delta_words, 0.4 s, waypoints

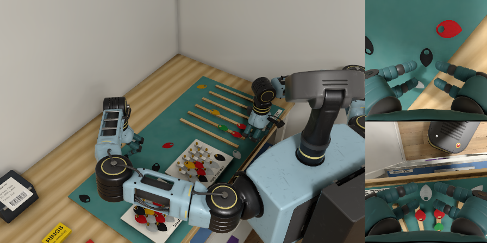R 258 999 959, 3 100 -2, -66 0 -75, 25, tips 19 -21 108, 19 20 109, -19 20 109, -19 -20 108. L -225 992 888, 1 100 3, -99 0 13, 28, tips 19 22 109, 19 -22 109, -19 -22 109, -19 22 109. Base. Camera 1023, -1 69 72, 100 2 0

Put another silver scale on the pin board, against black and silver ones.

R down 22 tipaway 0 close 1t500501500i500500500m500500500r500500500 L right 0 close 1t500500500i500500500m500501500r500499500 B500500500
